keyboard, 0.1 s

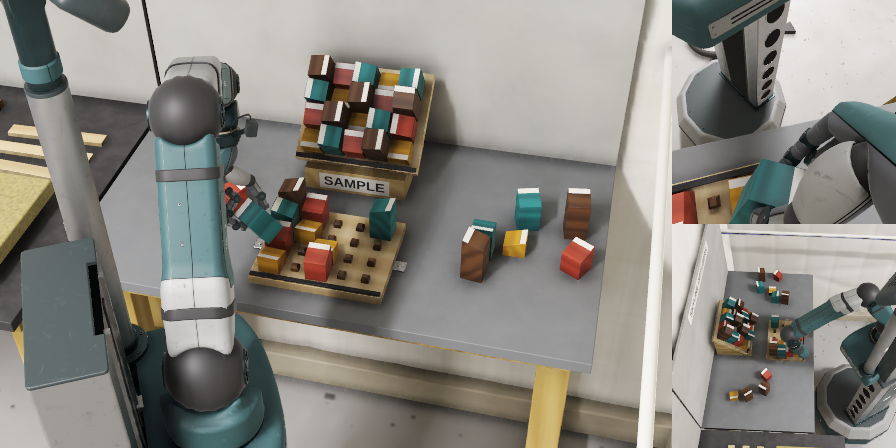R -197 1137 1314, 57 82 -3, -74 49 -46, 22, tips 15 20 124, 15 70 125, 6 45 63. Base. Camera 1270, -3 66 75, 100 4 0

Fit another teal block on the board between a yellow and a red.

> d11 r2 s5 k4 q7 j4 x16
